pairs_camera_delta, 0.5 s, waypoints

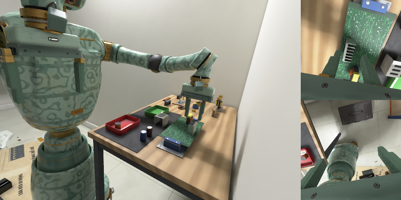R -213 -19 312, -8 95 29, -52 21 -83, 110. L 170 61 562, -8 95 30, -84 -23 49, 42. Base. Camera 316, 8 -95 -29

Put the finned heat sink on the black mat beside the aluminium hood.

R: position x=+0 y=+0 z=+0 | L: position x=+3 y=+36 z=+12 rotation rx=-0.1 ry=+0.1 rz=-0.6
